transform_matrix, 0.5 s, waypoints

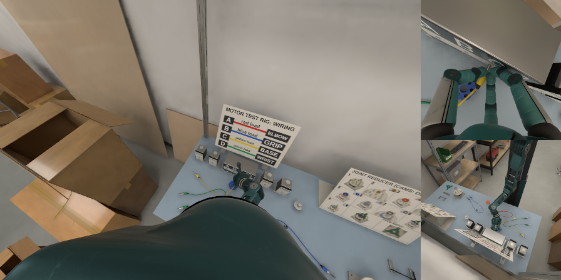R 479 -75 56, 55 -8 -83, -14 -99 0, 2, tips 0 -17 149, 7 4 155, -3 2 153. Base. Camera 96 21 918, 57 17 -80, 29 -96 0
matrix: 0.826 -0.142 0.546 0.479 -0.120 -0.990 -0.076 -0.075 0.551 -0.003 -0.835 0.056; gripper: 0.002; thumb: 0.000 -0.017 0.149; index: 0.007 0.004 0.155; middle: -0.003 0.002 0.153
base: 0.000 0.000 0.000

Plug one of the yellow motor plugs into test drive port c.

matrix: 0.826 -0.145 0.545 0.474 -0.120 -0.989 -0.082 -0.075 0.551 0.002 -0.834 0.052; gripper: 0.025; thumb: 0.000 -0.004 0.143; index: -0.026 -0.015 0.128; middle: 0.025 -0.014 0.129
